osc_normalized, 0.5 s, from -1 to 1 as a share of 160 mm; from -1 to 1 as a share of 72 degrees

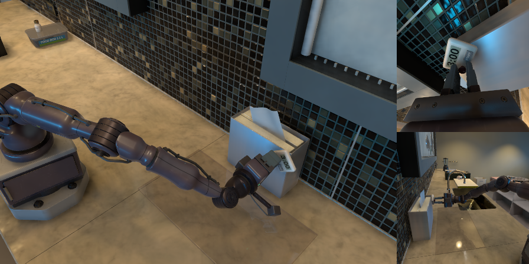R 402 518 160, -16 99 0, -34 -5 -94, 16. Camera 798 9 772, -63 43 -64, 57 82 0

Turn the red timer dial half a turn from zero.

[0.001, 0.000, 0.002, 0.000, 0.000, 0.000, 0.60]
